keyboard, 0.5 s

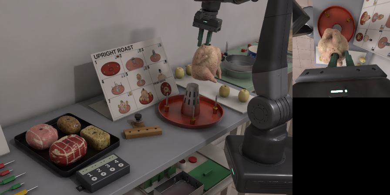R 257 458 1440, -8 100 5, -84 -9 54, 24. Camera 763, 1 45 89, 100 -2 0

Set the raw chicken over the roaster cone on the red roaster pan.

> a47 r1 s46 e13 x14
